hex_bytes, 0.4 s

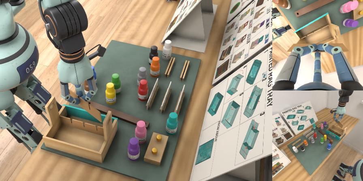R -144 627 581, 1 100 0, 27 0 -96, 2, tips 0 -9 146, 7 3 144, -9 5 146. Base. Camera 821, 1 72 70, 100 -2 0

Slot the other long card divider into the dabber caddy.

702893B5B8057F85DDFFF800800800800800800800800800800800800
